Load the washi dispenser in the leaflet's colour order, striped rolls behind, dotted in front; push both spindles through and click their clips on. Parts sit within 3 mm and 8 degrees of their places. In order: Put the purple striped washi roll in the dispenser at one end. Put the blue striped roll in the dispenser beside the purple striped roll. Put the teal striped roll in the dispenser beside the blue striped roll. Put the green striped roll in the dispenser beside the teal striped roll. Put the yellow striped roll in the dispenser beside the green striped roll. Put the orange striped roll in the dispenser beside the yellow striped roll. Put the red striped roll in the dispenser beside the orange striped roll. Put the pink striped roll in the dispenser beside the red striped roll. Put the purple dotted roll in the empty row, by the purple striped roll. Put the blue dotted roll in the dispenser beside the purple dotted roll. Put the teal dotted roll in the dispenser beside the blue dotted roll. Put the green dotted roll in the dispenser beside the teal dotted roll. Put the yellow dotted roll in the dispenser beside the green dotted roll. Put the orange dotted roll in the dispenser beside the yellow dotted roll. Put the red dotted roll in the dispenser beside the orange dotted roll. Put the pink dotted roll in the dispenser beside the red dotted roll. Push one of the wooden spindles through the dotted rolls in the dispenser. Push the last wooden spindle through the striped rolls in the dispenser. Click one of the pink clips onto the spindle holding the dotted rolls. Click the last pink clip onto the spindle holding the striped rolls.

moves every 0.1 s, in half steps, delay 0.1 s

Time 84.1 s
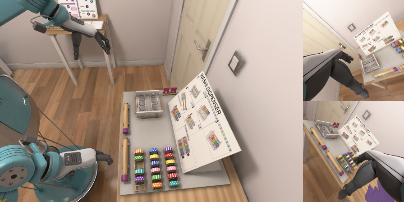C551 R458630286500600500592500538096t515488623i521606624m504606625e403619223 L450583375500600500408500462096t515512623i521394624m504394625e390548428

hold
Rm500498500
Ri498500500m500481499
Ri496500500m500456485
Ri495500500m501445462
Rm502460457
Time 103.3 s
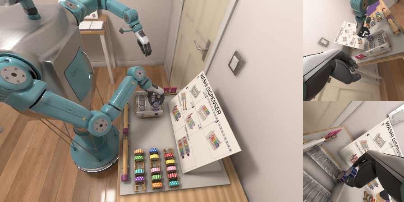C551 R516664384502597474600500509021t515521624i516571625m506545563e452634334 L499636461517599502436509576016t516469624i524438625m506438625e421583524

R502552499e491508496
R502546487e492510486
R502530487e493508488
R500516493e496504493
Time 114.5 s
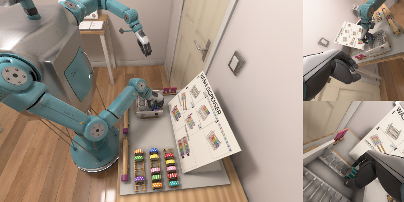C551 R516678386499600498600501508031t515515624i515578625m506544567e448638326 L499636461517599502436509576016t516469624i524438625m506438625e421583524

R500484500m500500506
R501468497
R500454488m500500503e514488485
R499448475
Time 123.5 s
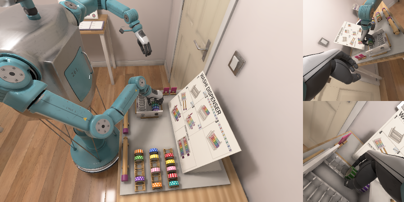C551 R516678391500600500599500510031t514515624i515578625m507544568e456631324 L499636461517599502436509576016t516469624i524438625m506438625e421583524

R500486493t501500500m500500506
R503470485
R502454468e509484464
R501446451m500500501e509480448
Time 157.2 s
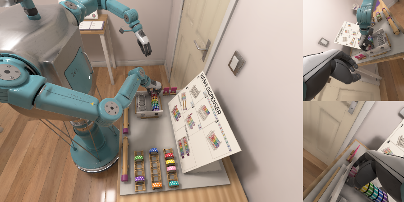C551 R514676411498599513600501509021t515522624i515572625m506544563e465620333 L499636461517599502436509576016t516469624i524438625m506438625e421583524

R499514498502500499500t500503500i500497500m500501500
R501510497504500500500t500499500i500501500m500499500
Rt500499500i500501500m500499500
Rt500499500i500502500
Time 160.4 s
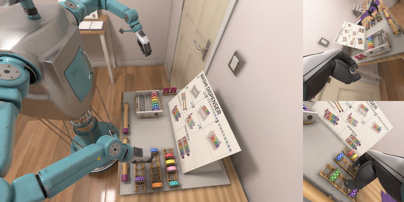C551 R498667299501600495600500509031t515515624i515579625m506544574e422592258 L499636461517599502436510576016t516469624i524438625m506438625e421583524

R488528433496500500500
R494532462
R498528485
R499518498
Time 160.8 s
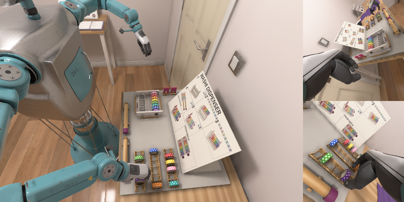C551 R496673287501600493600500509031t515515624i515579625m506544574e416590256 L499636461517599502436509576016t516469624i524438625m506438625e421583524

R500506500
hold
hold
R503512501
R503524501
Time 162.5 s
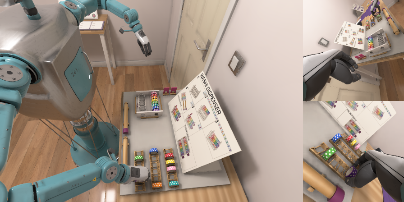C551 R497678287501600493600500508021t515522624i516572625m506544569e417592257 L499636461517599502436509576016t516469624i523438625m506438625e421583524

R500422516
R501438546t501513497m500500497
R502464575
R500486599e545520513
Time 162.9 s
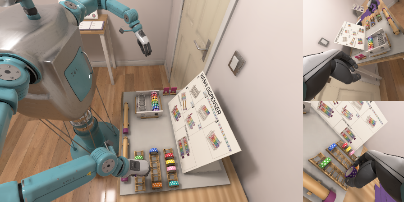C551 R497665293501600493600500508021t515522624i516572625m506544565e417589257 L499636461517598502436509576016t516469624i524438625m506438625e421583524

R500496611i501488498m500501498
R500500616
R501500617
R501500617503500501500
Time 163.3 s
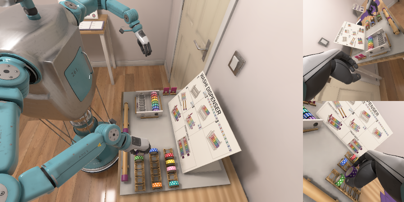C551 R497663314501600493600500508021t515522624i516572625m506545563e427595260 L499636461517599502436509576016t516469624i523438625m506438625e421583524

R501500617e577542557
R500498618e578542566
R500498618e577542576
R499500617e572540583
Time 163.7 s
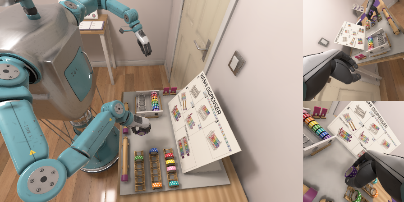C551 R497663342500600494600500508021t515522624i516572625m506545563e447607277 L499636461517599502436509576016t516469624i524438625m506438625e421583524

R500500616e565536592
R500498616502498499500e558532596
R500500611e549528596
R502504594e536522586
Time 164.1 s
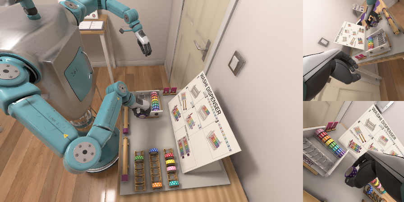C551 R497663366501600494600500509021t515522624i516572625m506545563e460614297 L499636461517599502436509576016t516469624i524438625m506438625e421583524

R501510569e520516567
R500532532e503518533
R501550502e489520504
R502548487
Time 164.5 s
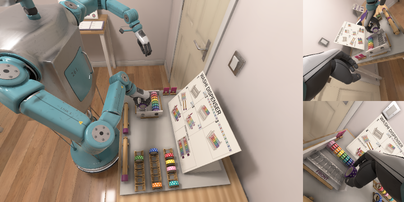C551 R497666378501600494600500509021t515522624i516572625m506545563e462616305 L499636461517599502436509576016t516469624i524438625m506438625e421583524

R501530486
R499516491
hold
hold
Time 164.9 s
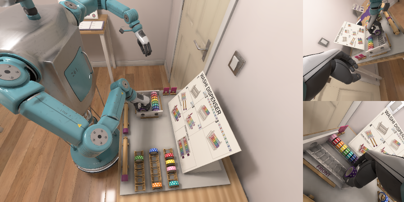C551 R497673376501600495600500509021t515522624i516572625m506545563e460619303 L499636461517599502436509576016t516469624i524438625m506438625e421583524

hold
R499504498
R499508494501500502500
R499510494
R500510496
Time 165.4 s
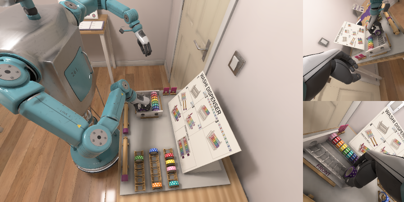C551 R497675375500600495600500509021t515522624i516572625m506545563e459619303 L499636461517599502436509576016t516469624i524438625m506438625e421583524

R499514498
R500516500t500509498i501491498
R500514500497500499500t500503500i500497500
R501510502t500499500i500501500
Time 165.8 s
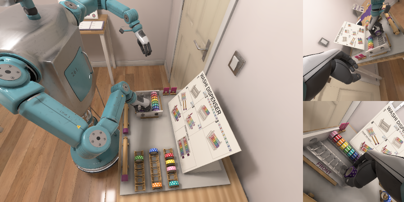C551 R497677375500600495600501509021t516522624i516572625m506545563e459620303 L499636461517599502436509576016t516469624i524438625m506438625e421583524

Rt500499500i500501500
R500502500t500499500i500502500
Rt500498500i500502500
Rt500495500i500505500m500500502
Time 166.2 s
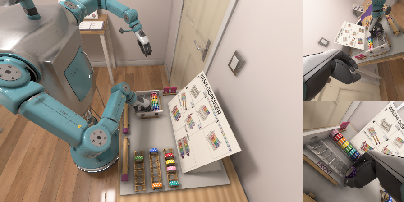C551 R497678375500600494600500509025t516519624i515574626m506545563e458621304 L499636461517599502436509576016t516469624i524438625m506438625e421583524

Rt499495500i500504500m500499505
Rt499495500m500498507
R500498500t499498500m500499507
R499486503m500500506
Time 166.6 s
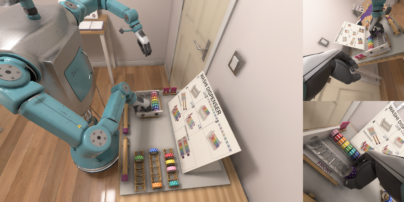C551 R497678375500600494600500509031t516514624i515578626m506543569e458621304 L499636461517599502436509576016t516469624i524438625m506438625e421583524

R500468504
R501452502t500501500e516478500
R502448496m500500501
R510462469
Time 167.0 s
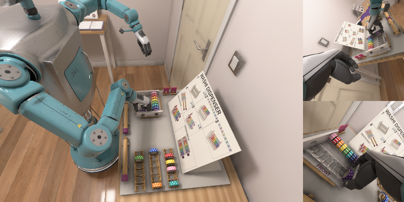C551 R497671375501600494600500509031t515514624i515579626m506544574e461617303 L499636461517599502436509576016t516469624i524438625m506438625e421583524

R516482440
R522494415503500501500
R526498402e462468416
R529500395503502501500e456464417
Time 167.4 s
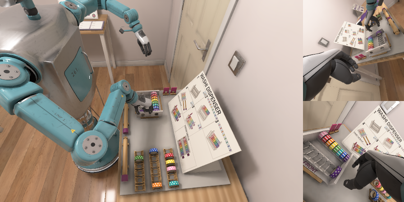C551 R500667364500600495600500509031t515515624i515579626m506543574e458614293 L499636461517599502436510576016t516469624i524438625m506438625e421583524

R527500396503502501500e453464423
R526500394504500500500e451466431
R528500393504500500500e450466439
R527500396e454468448
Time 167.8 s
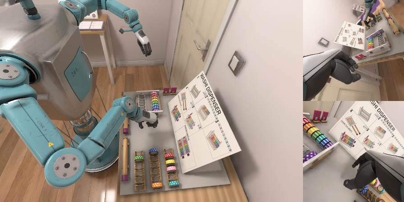C551 R507667340500600497600500509031t515515624i515579626m506543574e445605274 L499636461517599502436510576016t516469624i523438625m506438625e421583524

R527502403503500501500e460470459
R521516421
R515530443
R507534468
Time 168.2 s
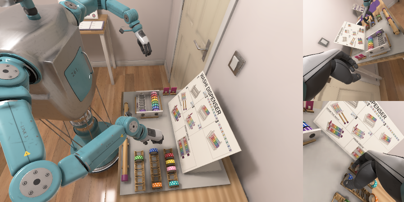C551 R512668323500600499600500508031t515515624i515579626m506543574e439601268 L499636461517599502436510576016t516469624i523438625m506438625e421583524

R505526488
R501514497
R498506501
hold
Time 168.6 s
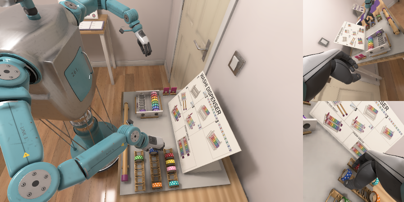C551 R513674318500600499600501509031t515515624i515579626m506543574e438602268 L499636461517599502436509576016t516469624i523438625m506438625e421583524

hold
R501510502502500499500
R501522502
R500528500
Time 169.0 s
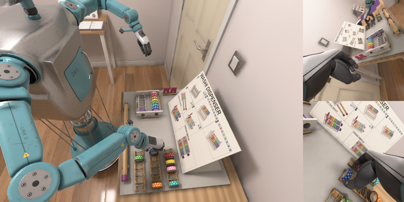C551 R513675319500600500600500508031t515515624i515579626m506543574e438603268 L499636461517599502436509576016t516469624i524438625m506438625e421583524

R500526500t500503500i500497500
R500518500t500508500i500492500
R500510500t500501500i500497500
Rt500505499i500495499m500500499
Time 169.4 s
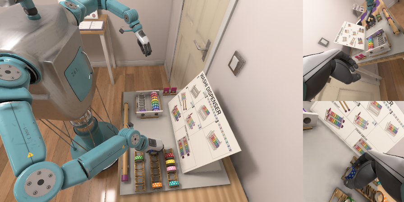C551 R513680318500600500600500508024t515519624i515574626m506543574e438605269 L499636461517599502436509576016t516469624i524438625m506438625e421583524

Rt501510498i501491498m500500497
Rt501514498i501487498
Ri501488498m500500497
R500498500i501487498m500500497
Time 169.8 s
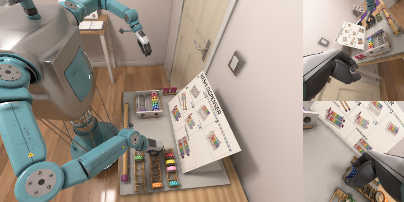C551 R513680318500600500600500508021t516522624i515572625m506543571e438605269 L499636461517599502436509576016t516469624i524438625m506438625e421583524

R500482500t500512498i501487497m500500497
R500462500m500500497
R500436504m500500497
R497422515
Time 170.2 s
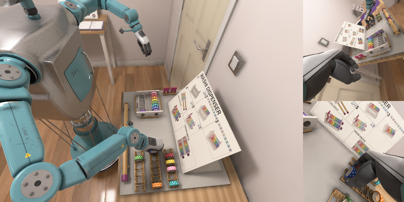C551 R513673319500600500600500508021t515521624i515571625m506544567e438602268 L499636461517599502436509576016t516469624i524438625m506438625e421583524

R488438544496500500500m500500497e519480505
R482464576491500501500
R477484599488500500500
R475494612487500498500m500501498
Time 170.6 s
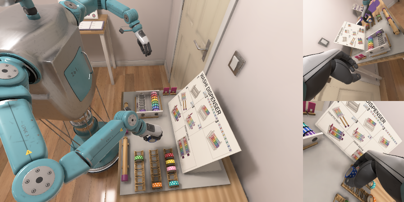C551 R510664330500600496600500508021t515521624i515571625m506544564e442600269 L499636461517599502436509576016t516469624i524438625m506438625e421583524

R473498616486500499500e569534578
R473500616486500499500e570532591
R474498617487500498500e566530601
R473500616488500500500e557528610
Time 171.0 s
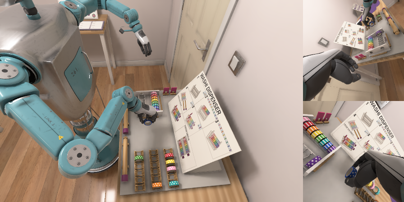C551 R503663357502599485600500508021t515521624i515571625m506545563e459609291 L499636461517599502436509576016t516469624i524438625m506438625e421583524

R473500616488500500500e550524617
R474500610488500500500e539518618
R477504595488498500500
R482510573490498499500
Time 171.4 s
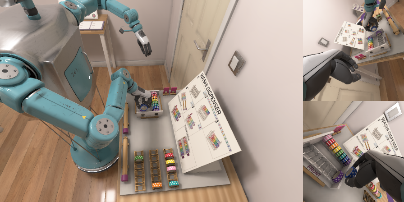C551 R498663379502597477600500508021t515521624i515571625m506545563e467613315 L499636461517599502436509576016t516469624i524438625m506438625e421583524

R489534537
R496554505
R500550488
R501532486
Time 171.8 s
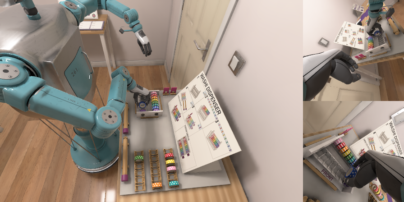C551 R497672383502597474600500509021t515521624i515571625m506545563e465618320 L499636461517599502436509576016t516469624i524438625m506438625e421583524

R502514492
R501506497
hold
hold
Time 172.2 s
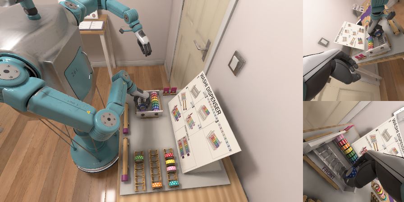C551 R497674382502597474600500509021t515521624i515571625m506545563e465619319 L499636461517599502436509576016t516469624i524438625m506438625e421583524

R498508497
R499516494
R499512498
R500504507503500501500
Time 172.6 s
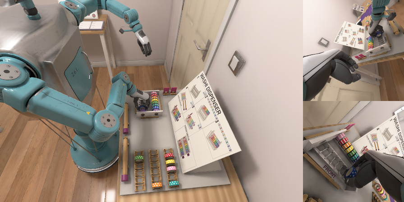C551 R497676381502597474600500509021t515521624i515571625m506545563e464619318 L499636461517599502436509576016t516469624i524438625m506438625e421583524

R500502507509500499500e500496493
R500502500514500501500
R501500490522500501500
R500500488527500503500
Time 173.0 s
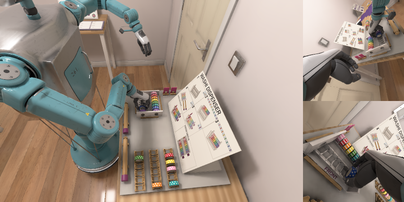C551 R497676381502599484600500509021t515521624i515571625m506545563e463619314 L499636461517599502436509576016t516469624i524438625m506438625e421583524

R500502488527500503500
R501502490523500503500t500510498i501491498
R501506495513500502500t500503500i500497500
R502508499t500499500i500501500
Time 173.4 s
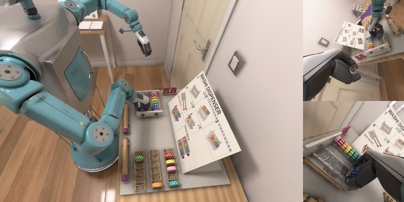C551 R497677380500600499600500509022t515521624i515571625m506545563e460620307 L499636461517599502436510576016t516469624i524438625m506438625e421583524

Rt500499500i500501500
Rt500498500i500501500
Rt500498500i500502500
Rt500495500i500505500m500500502
